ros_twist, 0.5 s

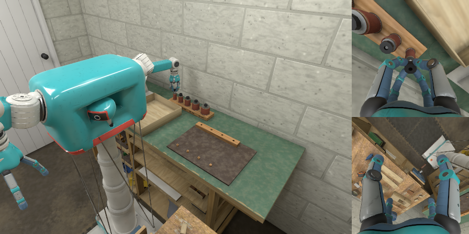R 297 -380 455, 1 -9 -100, 2 100 -9, 126, tips 0 -73 123, 72 0 123, 0 72 123, -72 0 123. L -171 739 119, 1 0 -100, -10 -99 -1, 20, tips 0 17 123, 16 0 123, 0 -17 123, -17 0 123. Base. Camera 825 -361 901, -55 61 -58, 75 66 -1

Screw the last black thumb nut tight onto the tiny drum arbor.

right_twist: {linear: {x: 0.000, y: 0.000, z: 0.000}, angular: {x: 0.00, y: 0.00, z: 0.00}}
right_gripper: {position: 0.126}
right_thumb: {thumb_x: 0.000, thumb_y: 0.000, thumb_z: 0.000}
right_index: {index_x: 0.000, index_y: 0.000, index_z: 0.000}
right_middle: {middle_x: 0.000, middle_y: 0.000, middle_z: 0.000}
right_ring: {ring_x: 0.000, ring_y: 0.000, ring_z: 0.000}
left_twist: {linear: {x: 0.002, y: 0.001, z: -0.011}, angular: {x: 0.00, y: 0.00, z: 0.00}}
left_gripper: {position: 0.005}
left_thumb: {thumb_x: 0.000, thumb_y: 0.000, thumb_z: 0.000}
left_index: {index_x: 0.000, index_y: 0.000, index_z: 0.000}
left_middle: {middle_x: 0.000, middle_y: 0.000, middle_z: 0.000}
left_ring: {ring_x: 0.000, ring_y: 0.000, ring_z: 0.000}
cmd_vel: {linear: {x: 0.000, y: 0.000}, angular: {z: 0.000}}
